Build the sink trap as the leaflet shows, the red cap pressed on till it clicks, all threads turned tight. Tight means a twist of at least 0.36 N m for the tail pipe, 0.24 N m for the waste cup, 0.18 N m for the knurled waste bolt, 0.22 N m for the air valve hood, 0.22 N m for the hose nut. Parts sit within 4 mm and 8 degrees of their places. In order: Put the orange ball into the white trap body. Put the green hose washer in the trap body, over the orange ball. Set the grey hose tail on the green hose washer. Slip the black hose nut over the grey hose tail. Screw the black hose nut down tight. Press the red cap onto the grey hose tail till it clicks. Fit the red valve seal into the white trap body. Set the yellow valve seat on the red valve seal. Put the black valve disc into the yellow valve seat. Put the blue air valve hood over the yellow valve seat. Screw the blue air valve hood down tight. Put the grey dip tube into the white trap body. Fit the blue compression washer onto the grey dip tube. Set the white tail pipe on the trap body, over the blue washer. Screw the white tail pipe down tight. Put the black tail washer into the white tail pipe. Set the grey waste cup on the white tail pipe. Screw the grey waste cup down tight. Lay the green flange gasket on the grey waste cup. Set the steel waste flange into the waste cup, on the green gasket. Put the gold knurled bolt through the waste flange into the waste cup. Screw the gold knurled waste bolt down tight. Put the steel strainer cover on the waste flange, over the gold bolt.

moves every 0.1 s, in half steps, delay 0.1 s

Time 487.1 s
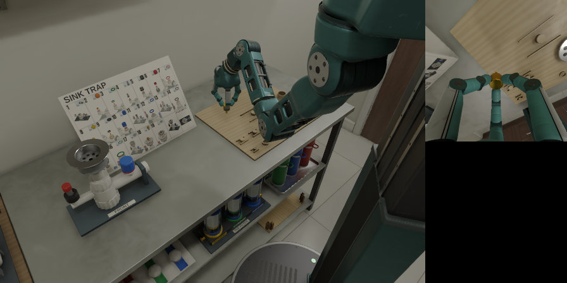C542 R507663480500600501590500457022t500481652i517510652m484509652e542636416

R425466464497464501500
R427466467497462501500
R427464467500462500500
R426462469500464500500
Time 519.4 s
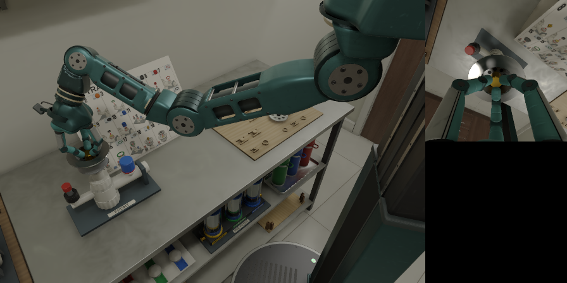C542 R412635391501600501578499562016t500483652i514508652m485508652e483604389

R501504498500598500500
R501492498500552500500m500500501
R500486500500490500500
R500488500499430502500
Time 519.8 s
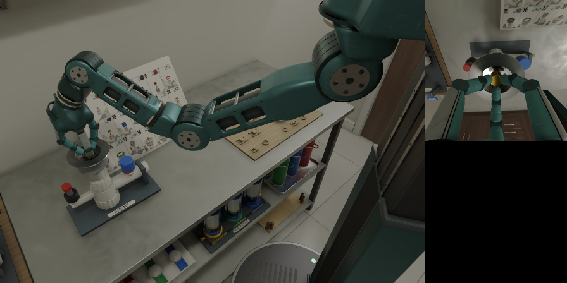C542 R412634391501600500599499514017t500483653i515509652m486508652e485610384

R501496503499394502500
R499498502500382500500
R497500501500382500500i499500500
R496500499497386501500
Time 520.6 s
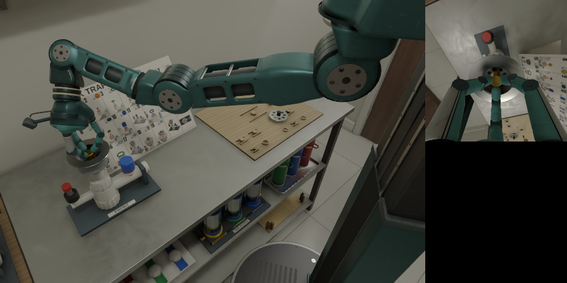C542 R412635391500600501514499599017t500484652i514508652m486508653e477589392

R500512500500588500500
R500512500501608498500
R500512500501616498500
R500512500500620500500
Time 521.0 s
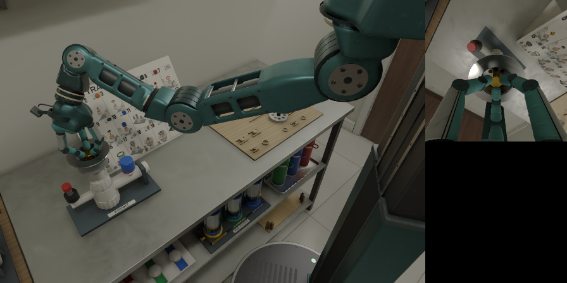C542 R412635391501600501570499572017t500484652i514508652m486508653e482602390

R501510498499618502500
R501498498499578502500
R501488498500528500500i500500501
R500488500500464500500
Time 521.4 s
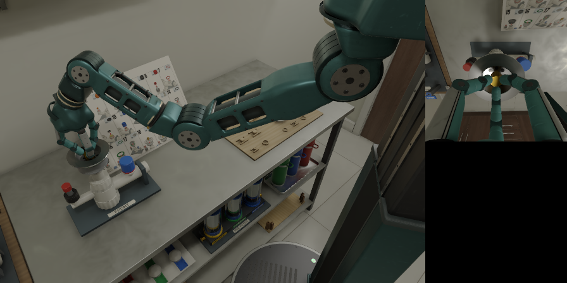C542 R412634391501600500599499514017t500483653i515508652m486508653e485610384

R499492502500412500500
R501498503500386500500
R499498502500382500500
R497498501499384502500
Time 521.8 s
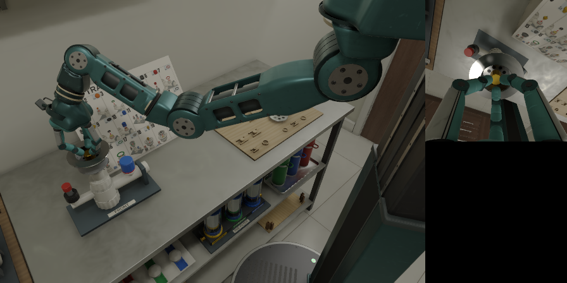C542 R413633391501600501572498570017t500484652i514508653m486508653e483605388

R498500499497390501500
R499508497497422501500
R501520498
R499522502500522500500
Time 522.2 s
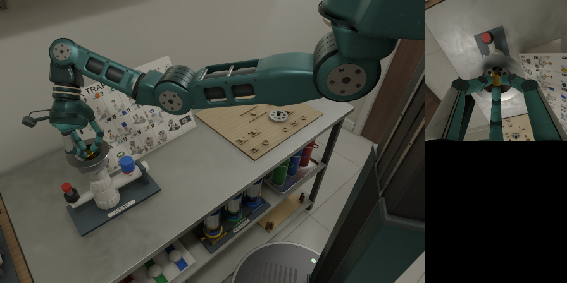C542 R412634391500600500513500599017t500484652i514508653m486508653e478590392

R499512502501570498500
R502512501501598498500
R500512500500612500500i500500499
R501512498500620500500
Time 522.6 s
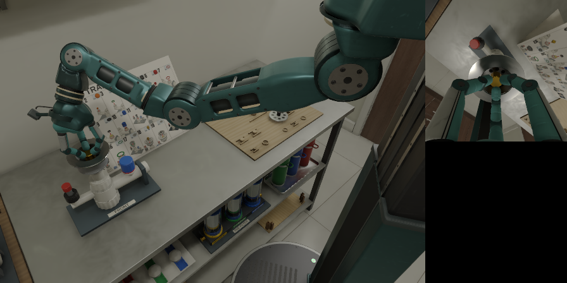C542 R412635391500600501560499580016t500483653i514508653m486508652e481600391

R501512498500622500500
R501506498500604500500
R498494499500560500500
R498486499500504500500i499500500
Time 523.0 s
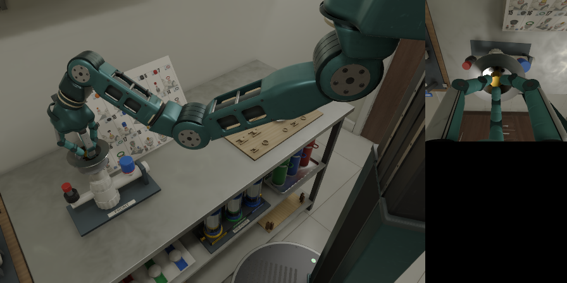C542 R412635391501600500599499516018t500483653i515509652m486508653e485610384

R499488502500440500500
R501494503500398500500
R501498503499384502500
R499500502499384502500
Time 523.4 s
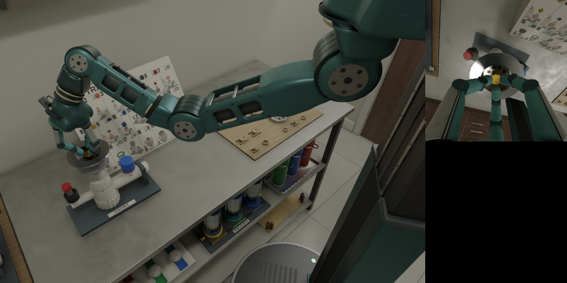C542 R413633391501600501580498560017t500484652i514508652m486508653e484606387

R498500499499386502500
R498498499498400499500
R499498497498440499500
hold
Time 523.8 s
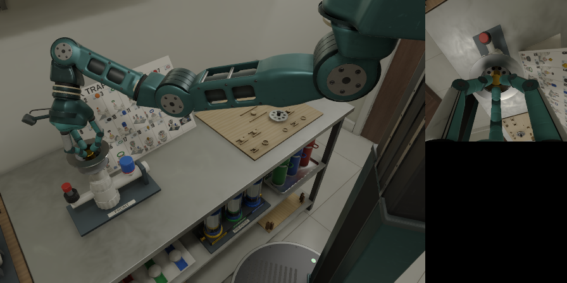C542 R412633391501600501516499599017t500484652i514508652m486508653e478592392

hold
hold
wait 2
R499502502
hold
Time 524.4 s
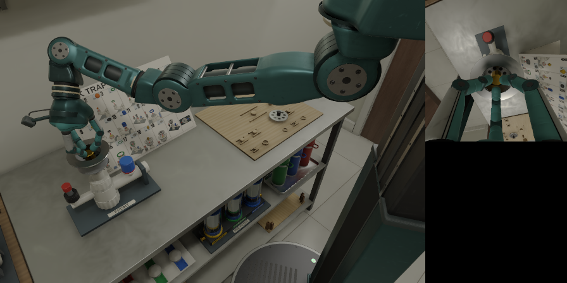C542 R412633391500600500513500599017t500484652i514508652m486508653e477588392

R501502503
hold
hold
R500502500
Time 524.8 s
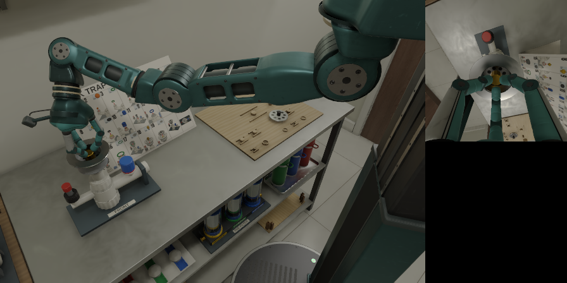C542 R412633391500600500513500599017t500484652i514508652m486508653e477588392

R500512500500498500500
R500522500499504502500
R500518500499538502500
R500512500500574500500i500500501
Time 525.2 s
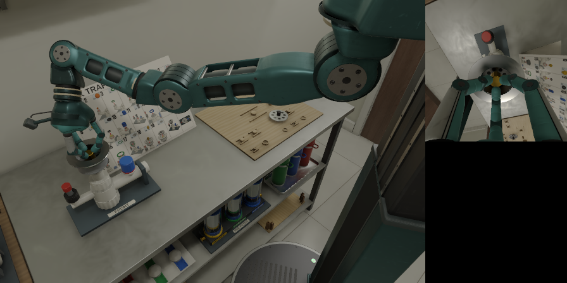C542 R412635391500600500514500599016t500484652i514508652m485508653e478590392

R500512500499598497500
R498514499499612497500i500500501
R500514500501620498500
R500512500500622500500
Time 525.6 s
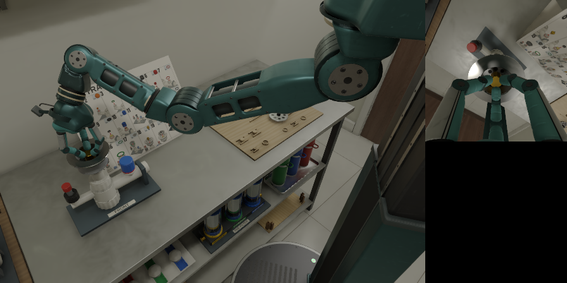C542 R412635391500600500571500570016t500484652i514508652m485508653e483605389

R498506499500596500500
R498494499500548500500i501501501
R500488500500488500500t500500501
R500492500500430500500
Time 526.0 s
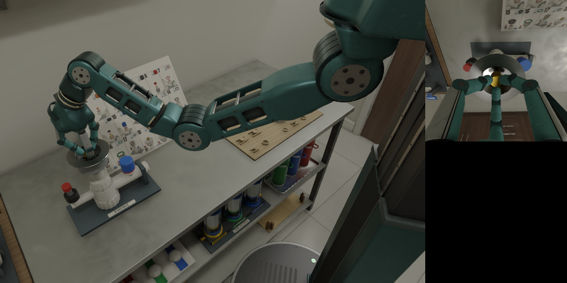C542 R412635391500600500599500513017t500484652i515508653m485509653e486611384

R501496503500394500500
R499498502500380500500t500500499i499500499
R497498501500382500500
R498498499500390500500
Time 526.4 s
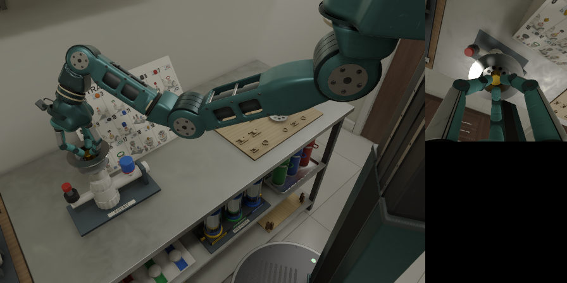C542 R413634391500600501570499572017t500484653i515508653m485508653e483604389

R498502499497408501500
R500514500497446501500
R502522501500494500500
R500516500500546500500
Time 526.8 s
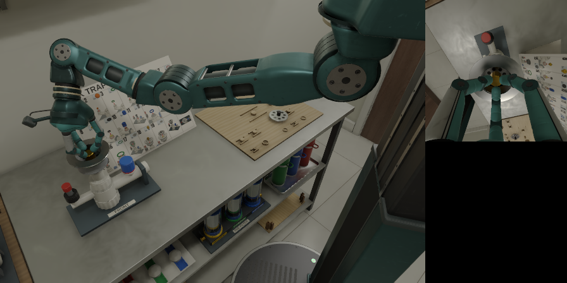C542 R412635391500600500513500599016t500484652i514508652m486508653e477589392

R500514500501580498500
R500514500501602498500i500500501
R500512500500616500500
R500512500500622500500t500500501
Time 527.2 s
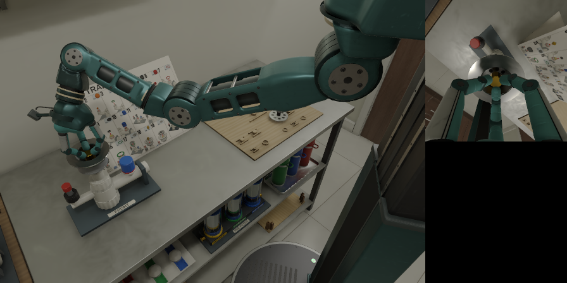C542 R412635391500600501558500582016t500483652i514508652m486508652e482601390

R500512500500620500500
R498504499500588500500
R498492499t500501500
R498490499500476500500
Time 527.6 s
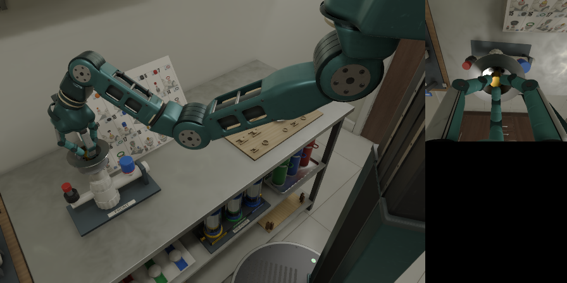C542 R412635391500600500598500517017t500483653i514508653m486508652e486610384

R500492500500420500500
R501496503500390500500
R499496502499382502500
R497498501499386502500
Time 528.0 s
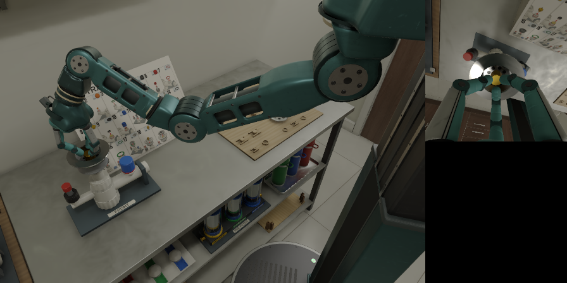C542 R412634391501600501581499559017t500484653i514508653m486508653e484606388

R497500501497392501500
R499506497497414501500
R501516498500454500500
R502522501500504500500
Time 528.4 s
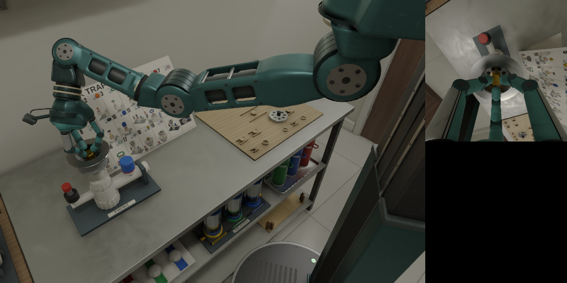C542 R412634391500600500518500598017t500484653i514508653m486508653e478591392

R499514502500554500500
R499514502501586498500
R500514500501606498500
R500514500500618500500
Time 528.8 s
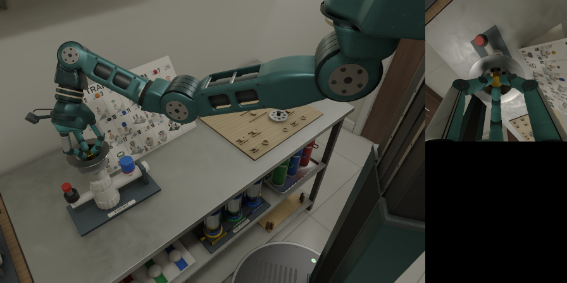C542 R412635391500600500544500590016t500484653i514508653m486508652e480598391

R502514501500622500500t500500499
R500512500500618500500
R500502500500580500500
R498490499500528500500
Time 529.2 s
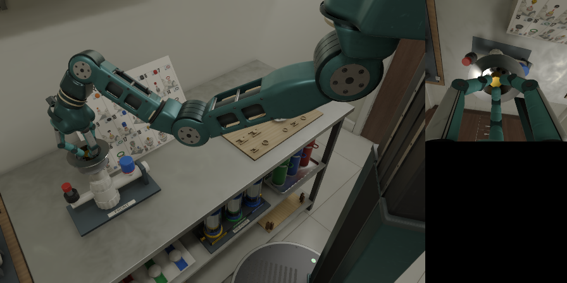C542 R412635391500600500596500527017t500483652i514508653m486508652e485610385

R498490499500464500500i500500499
R500492500499412502500
R501496503499386502500
R499498502499382502500t500500501
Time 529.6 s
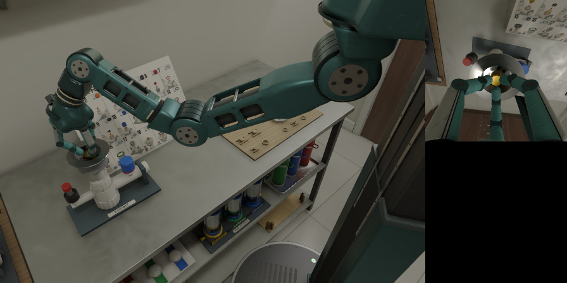C542 R412634391501600500590499544017t500483652i514508652m486508653e484608387

R497500501500386500500i500500501
R498500499500392500500
R498506499497422501500
R500518500497464501500
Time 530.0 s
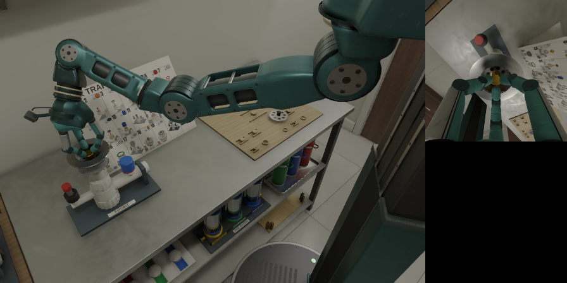C542 R412634391500600501528499596017t500483653i514508653m486508653e479593392

R502520501500516500500
R500514500501562498500
R500514500501592498500
R500514500501608498500t500501499i500500499
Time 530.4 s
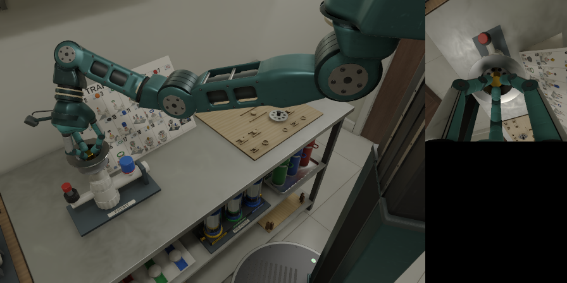C542 R412635391500600500531500595017t500483653i514508653m486508652e479595392

R500514500500618500500
R500514500500622500500
R500512500500612500500
R498512499500570500500
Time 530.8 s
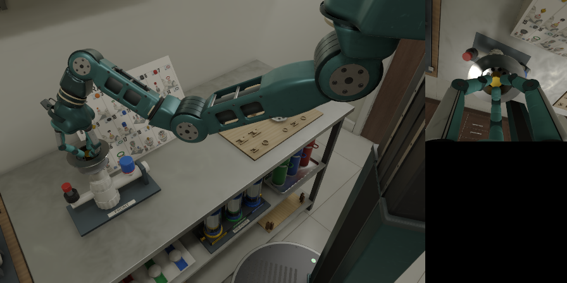C542 R413635391500600500591500542017t500483652i515509652m487508652e485609387

Ri499499500m498501501
R498512499502506501500
Rt500502500
R498512499500502500500m498501502
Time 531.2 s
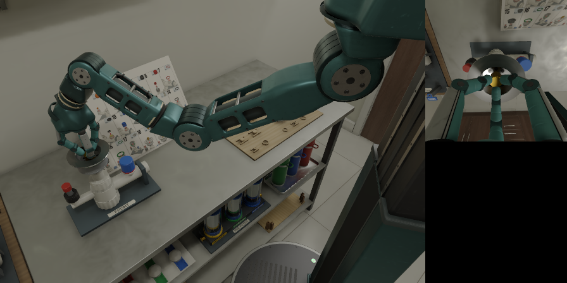C542 R412635391500600500599500513017t500483652i515509652m486508652e486611384

R498508499
R500498500
R500488500500492500500
R500488500500450500500i498499500
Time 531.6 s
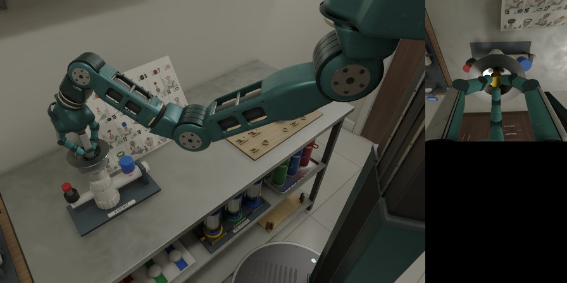C542 R412635391500600500599500513018t500483653i515509652m485509653e486611384

R499494502500406500500i499500500m501499499
R501498503498386499500t500499500
R499498502498382499500
R497500501499386502500
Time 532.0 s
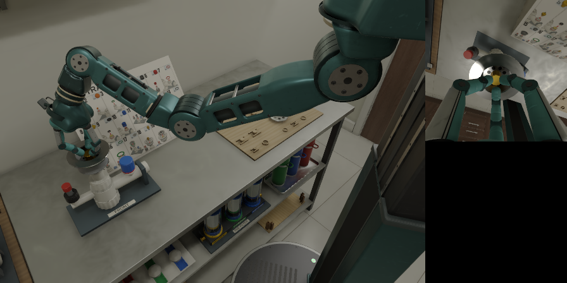C542 R413634391501600500576499565016t500484652i514508652m485509653e483605389

R498500499499396502500
R499510497497432501500
R501520498
R501520503500526500500
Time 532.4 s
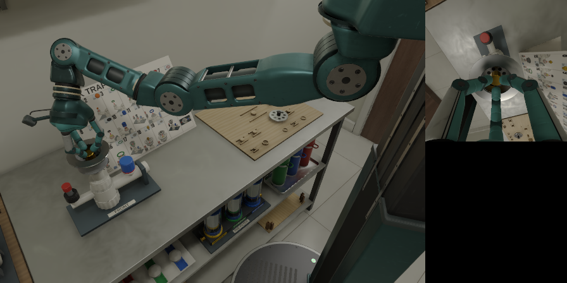C542 R412634391500600500516500599016t500484652i514508652m485508653e478590392

R499514502501570498500i501501501
R500514500501596498500
R502514501501612498500
R502514501501618498500m501500500
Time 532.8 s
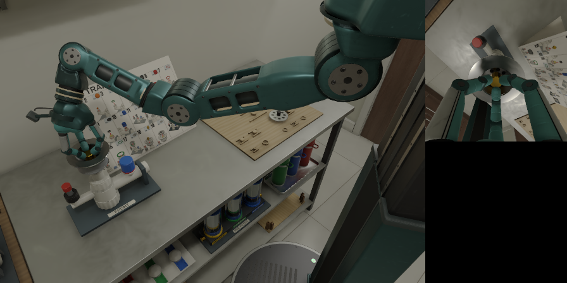C542 R412635391500600500552500585016t500483652i513508652m485508652e481600391

R503514499498622499500
R501508498498604499500i502501501
R501498498500560500500i502501502
R501490498502502501500
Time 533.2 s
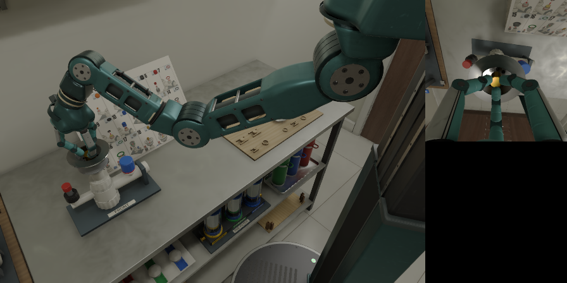C542 R412635391500600499598500520016t500483653i514508652m486508652e485610385

R500490500500440500500
R499494502500400500500i499500499
R501498503499384502500
R499500502499382502500
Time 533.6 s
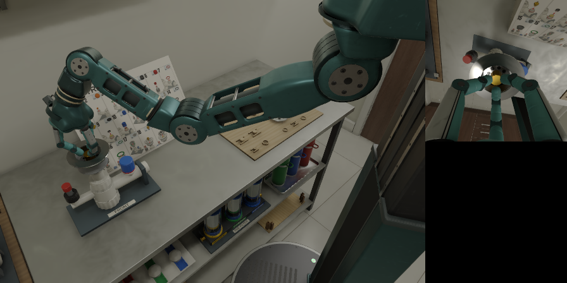C542 R412634391501600500586499550017t500483653i515509653m486508652e484607387

R497500501498388499500
R498500499498402499500
R499510497497440501500
R500522500499484502500
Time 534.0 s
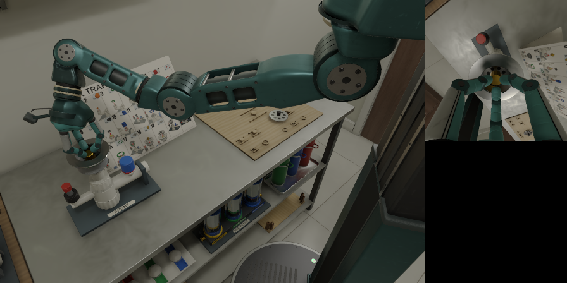C542 R412634391501600500523499597017t500483653i514508652m486508652e478591392

R499518502500536500500
R499514502501576498500
R499514502501600498500
R500514500500612500500m499501501
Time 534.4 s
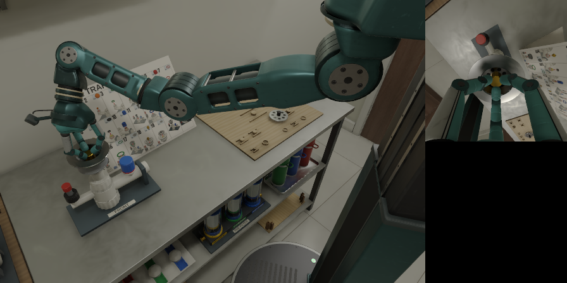C542 R412635391500600500539500592016t500483653i515508652m487508652e480596391

R500514500500620500500t500501500
R500514500500624500500m498501502
R498506499500596500500
R498494499500548500500
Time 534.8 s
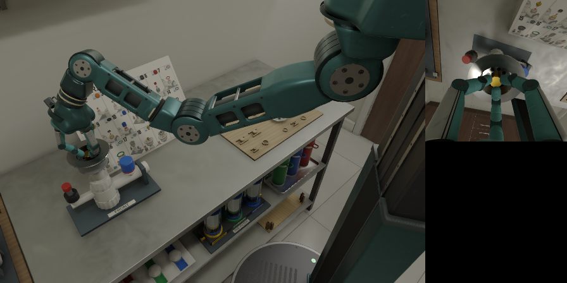C542 R412635391500600500595500532017t500483653i515508652m487508651e485610386

R498488499500490500500t500502499i499499500
R499490502502430501500i499499500
R501496503502394501500t500501500m500500499
R502498501499382502500t500499500m501500499
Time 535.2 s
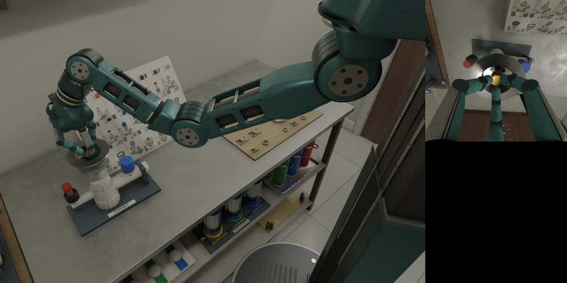C542 R412634391501600500594499535017t500484652i514508652m485509653e485609386

R500500500497384501500
R497500501498390499500
R496502499500408500500
R498514499499446502500
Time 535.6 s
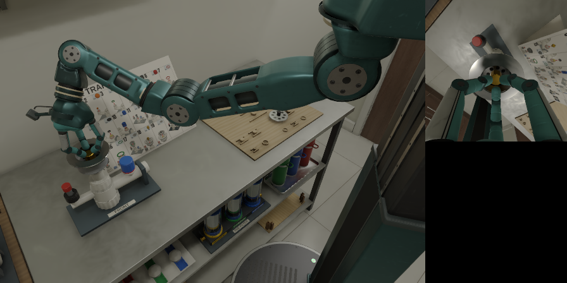C542 R413634391501600500536499593017t500483652i514508652m486508652e479595392

R501522498499494502500
R501516503500546500500
R501514503501580498500
R500514500499602497500i501500500
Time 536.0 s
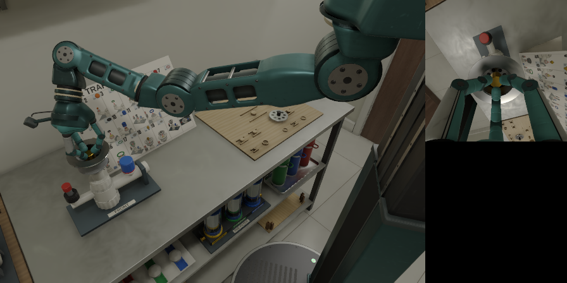C542 R412635391499600500526500596016t500483652i514508652m486508652e479594392

R500512500500616500500t500501500
R501512498500622500500
R501512498500622500500m499500501
R498502499500588500500i500500501
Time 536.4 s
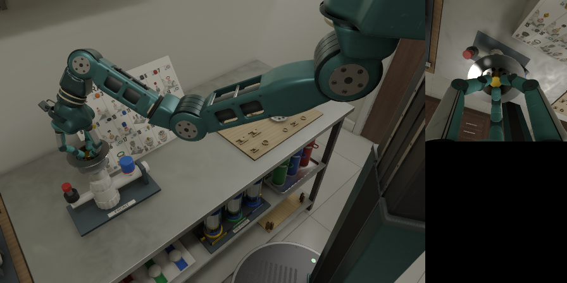C542 R412635391500600500587500549017t500483652i515508652m486508652e485608387

R498490499t500502501
R500488500500476500500t500502500
R500492500500420500500t500501500
R501498503500390500500
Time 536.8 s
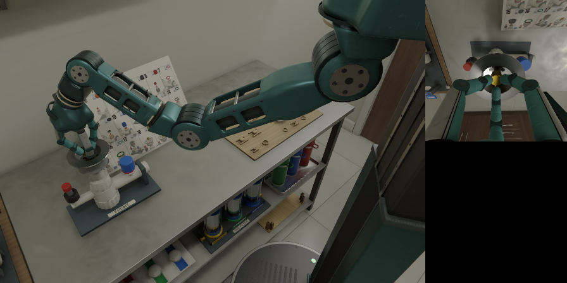C542 R412634391501600500598499522017t500484653i515509653m485509653e485610385

R499498502499382502500t500499500
R497498501499386502500
R497498501499392502500
R498500499497414501500
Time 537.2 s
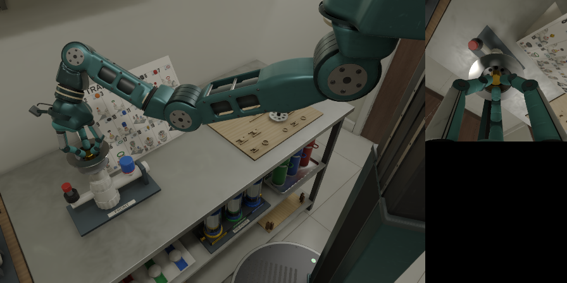C542 R412634391501600501550499586017t500484653i515508653m485509653e481599391

R501500498498456499500
hold
R500500500500498500500
hold
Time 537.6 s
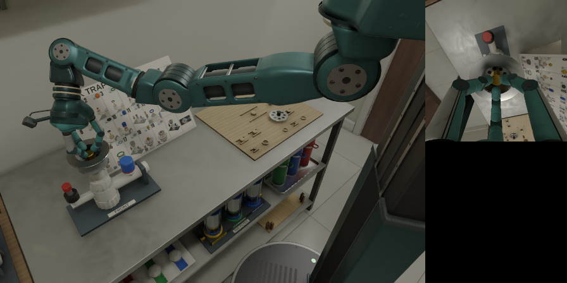C542 R412634391500600500513500599017t500484653i515508653m485509653e477589392

hold
R500514500
R500524500502506501500
R499518502502540501500
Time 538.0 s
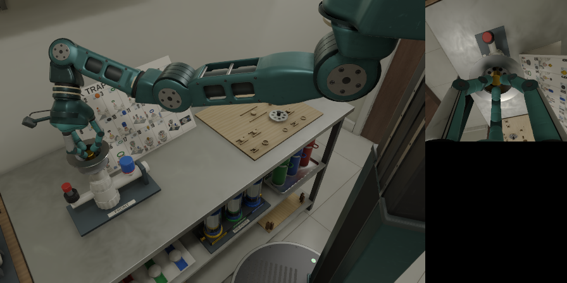C542 R412635391500600500513500599017t500484653i515508653m485509653e477589392

R500512500501576498500
R500512500499598497500i500500499
R500512500500612500500m501500500
R500512500500618500500
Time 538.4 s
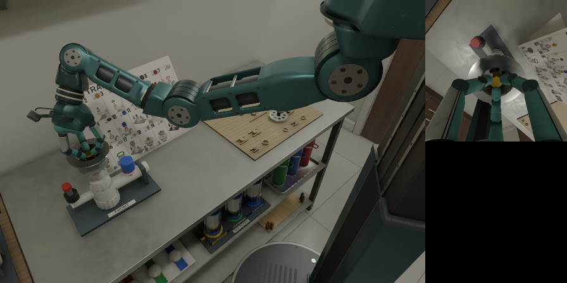C542 R412635391500600500556499583018t500483653i515508653m485509653e482601390

R500512500500622500500
R500504500500596500500
R500492500500548500500i499499501
R498488499501488498500m501499500
